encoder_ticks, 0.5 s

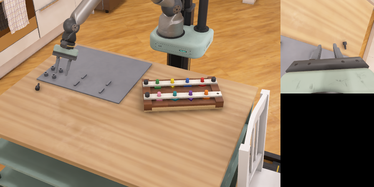R joints 36 45 13 80 1 28 -56, 686 -303 104, 47 -8 -88, 38 -88 28, 39. Torso joints 480. Camera 1871 694 1098, -72 -35 -60, -43 90 -1
2456,2565,2191,2957,2059,2370,1407,39,480

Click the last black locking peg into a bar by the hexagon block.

2549,2790,2270,2609,2149,2537,1391,39,480
